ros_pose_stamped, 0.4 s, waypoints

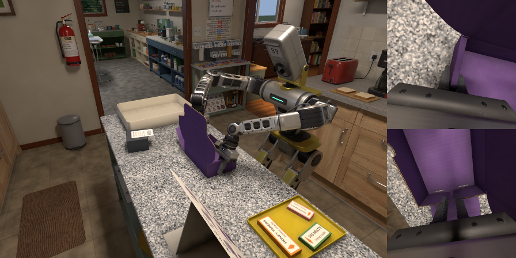R 529 -112 916, 1 0 -100, 100 1 1, 19. L 545 118 861, 39 1 -92, 1 -100 0, 10. Base. Camera 1037 826 1529, -41 -78 -47, -89 46 -1
right_pose: {position: {x: 0.5289, y: -0.1121, z: 0.9161}, orientation: {x: 0.704, y: 0.710, z: 0.004, w: 0.002}}
right_gripper: {position: 0.0193}
left_pose: {position: {x: 0.5447, y: 0.1180, z: 0.8612}, orientation: {x: -0.980, y: -0.005, z: -0.199, w: 0.003}}
left_gripper: {position: 0.0098}
base: {forward: 0.0000, left: 0.0000, turn_left: 0.000}

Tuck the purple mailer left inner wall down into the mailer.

right_pose: {position: {x: 0.5300, y: -0.1230, z: 0.9572}, orientation: {x: 0.725, y: 0.689, z: 0.006, w: -0.001}}
right_gripper: {position: 0.0656}
left_pose: {position: {x: 0.5454, y: 0.1153, z: 0.8590}, orientation: {x: -0.978, y: -0.004, z: -0.208, w: 0.002}}
left_gripper: {position: 0.0000}
base: {forward: 0.0001, left: 0.0000, turn_left: 0.000}
